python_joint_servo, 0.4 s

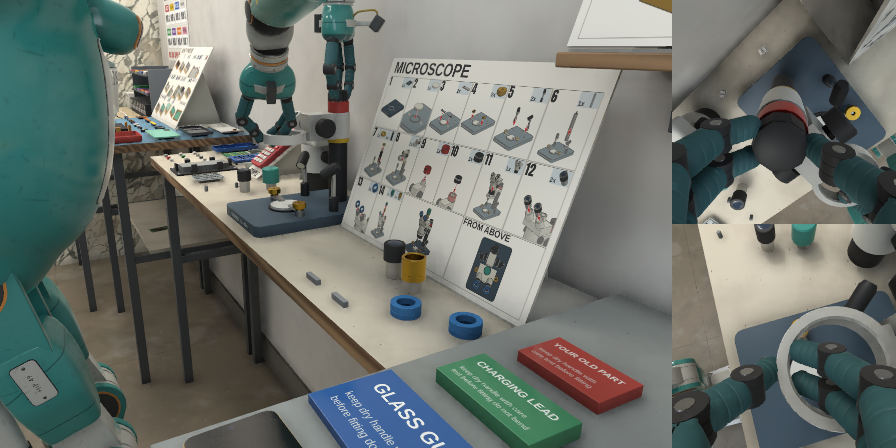R joints 81 54 -80 119 -104 48 -80, 393 -3 157, 13 51 -85, 97 -25 0, 4, tips 0 -10 145, 12 11 147, -12 11 146. L joints 98 23 -73 60 -88 91 -78, 535 -11 228, 0 0 -100, -71 -70 0, 26, tips 0 21 145, 12 -23 146, -12 -22 146. Torso joints 486. Base. Camera 34 -898 305, 46 83 -31, 87 -49 0
right.servo_j([1.414, 0.935, -1.396, 2.082, -1.818, 0.837, -1.393])
right.gripper.move(0.004)
right.move_thumb(0.000, -0.010, 0.145)
right.move_index(0.012, 0.011, 0.147)
right.move_middle(-0.012, 0.011, 0.146)
left.servo_j([1.715, 0.393, -1.275, 1.039, -1.534, 1.597, -1.369])
left.gripper.move(0.026)
left.move_thumb(0.000, 0.021, 0.145)
left.move_index(0.012, -0.023, 0.146)
left.move_middle(-0.012, -0.022, 0.146)
torso.move(0.486)
base.move(0.000, 0.000, 0.000)

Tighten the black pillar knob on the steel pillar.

right.servo_j([1.413, 0.934, -1.399, 2.081, -1.815, 0.839, -1.396])
right.gripper.move(0.000)
right.move_thumb(0.000, 0.003, 0.139)
right.move_index(0.012, 0.000, 0.143)
right.move_middle(-0.012, 0.000, 0.141)
left.servo_j([1.714, 0.395, -1.271, 1.038, -1.533, 1.599, -1.691])
left.gripper.move(0.012)
left.move_thumb(0.000, -0.008, 0.131)
left.move_index(0.012, 0.001, 0.137)
left.move_middle(-0.012, 0.001, 0.137)
